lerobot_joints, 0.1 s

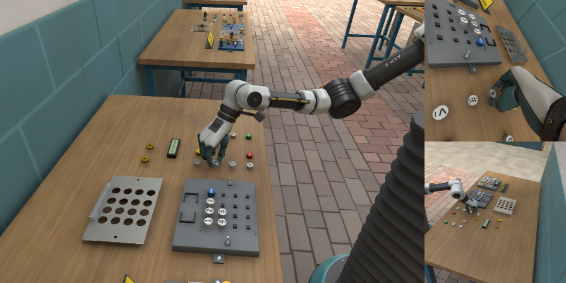R joints 30 26 71 38 -69 -25, 576 -404 18, 0 0 -100, 97 26 0, 8, tips 15 29 124, 16 60 125, 7 44 73, -10 40 64, -21 39 58. Torso joints 402. Base. Camera 914 244 608, -37 -73 -58, -90 44 2
{"j1.pos": 30.5, "j2.pos": 26.2, "j3.pos": 70.9, "j4.pos": 38.0, "j5.pos": -68.6, "j6.pos": -24.9, "grip.pos": 9, "thumb_x.pos": 15.0, "thumb_y.pos": 28.6, "thumb_z.pos": 124.1, "index_x.pos": 15.5, "index_y.pos": 60.1, "index_z.pos": 125.3, "middle_x.pos": 6.7, "middle_y.pos": 43.8, "middle_z.pos": 72.6, "ring_x.pos": -9.8, "ring_y.pos": 40.0, "ring_z.pos": 64.4, "little_x.pos": -21.2, "little_y.pos": 39.2, "little_z.pos": 58.3, "t1.pos": 402.2, "forward.pos": 0.0, "left.pos": 0.0, "turn_left.pos": 0.0}

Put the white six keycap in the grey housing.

{"j1.pos": 30.6, "j2.pos": 26.4, "j3.pos": 72.6, "j4.pos": 37.9, "j5.pos": -70.0, "j6.pos": -23.8, "grip.pos": 0, "thumb_x.pos": 15.9, "thumb_y.pos": 40.2, "thumb_z.pos": 121.3, "index_x.pos": 17.4, "index_y.pos": 50.2, "index_z.pos": 121.8, "middle_x.pos": 6.7, "middle_y.pos": 43.7, "middle_z.pos": 69.7, "ring_x.pos": -9.8, "ring_y.pos": 40.0, "ring_z.pos": 61.6, "little_x.pos": -20.6, "little_y.pos": 39.7, "little_z.pos": 55.7, "t1.pos": 402.2, "forward.pos": 0.0, "left.pos": 0.1, "turn_left.pos": 0.0}
